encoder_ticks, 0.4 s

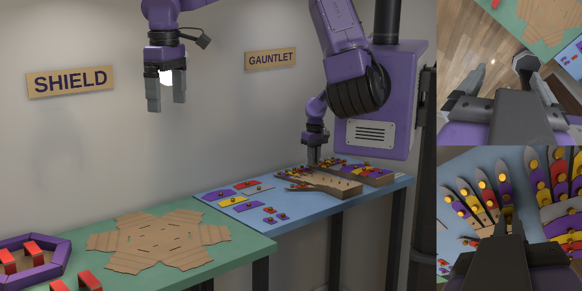R joints 138 76 -7 95 -67 -47 54, 361 -538 61, 0 0 -100, -60 -80 0, 14. L joints 161 -15 -35 102 49 -86 -14, 445 382 467, 0 0 -100, 0 -100 0, 94. Torso joints 834. Base. Camera -135 1314 687, 42 -86 -28, -90 -44 -2
3623,2910,1970,3128,1284,1513,2660,14,3885,1872,1645,3209,2608,1068,1888,94,834,0,0,2048

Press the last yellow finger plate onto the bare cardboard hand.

3429,2892,2111,3084,1289,1569,2644,9,3885,1872,1645,3209,2608,1068,1888,94,834,0,0,2048
